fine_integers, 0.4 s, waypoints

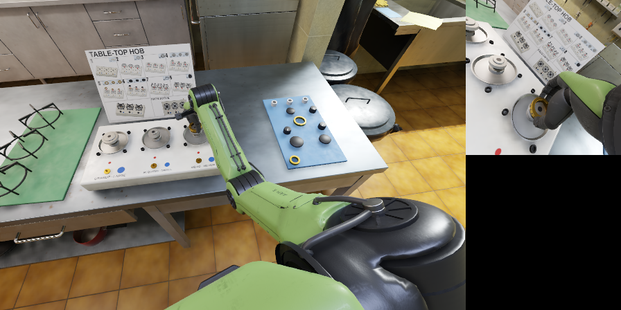R 663 -136 117, 0 0 -100, 100 5 0, 43, tips 15 17 124, 23 75 125, 6 75 125, -10 43 55. Base. Head -26 54. Camera 115 -32 672, 52 -25 -81, -44 -90 0
66332,-13557,11679,-21628,-22756,-20,4278,1489,1724,12425,2324,7513,12511,594,7492,12497,-1002,4279,5530,0,0,0,-4513,9507

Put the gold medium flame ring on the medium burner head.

66337,-13575,11268,-21673,-22750,9,2864,1413,1773,12438,2324,7522,12526,681,7531,12529,-999,4241,5564,2,0,1,-4502,9507
